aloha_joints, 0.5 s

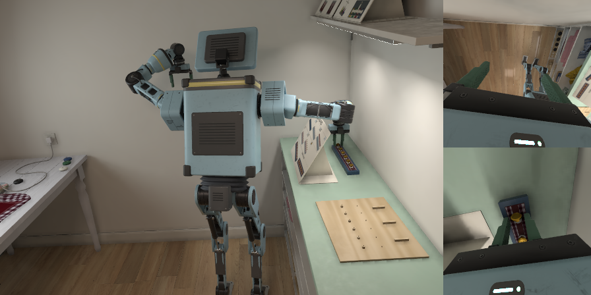R joints 61 74 -54 83 -100 77 -5, 430 -566 844, -1 0 -100, 18 -98 0, 31. L joints 148 62 -92 107 118 -115 51, 379 338 1249, 0 0 -100, 0 -100 0, 110. Torso joints 462. Base. Camera -1594 -431 1670, 89 26 -37, 24 -97 -10
[2.590, 1.082, -1.601, 1.865, 2.065, -2.008, 0.887, 1.00, 1.057, 1.298, -0.942, 1.444, -1.748, 1.349, -0.086, 0.28, 0.462, 0.000, 0.000, 0.000]

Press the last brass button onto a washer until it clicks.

[2.588, 1.083, -1.602, 1.866, 2.065, -2.007, 0.887, 1.00, 1.081, 1.259, -0.940, 1.402, -1.766, 1.370, -0.097, 0.28, 0.462, 0.000, 0.000, 0.000]
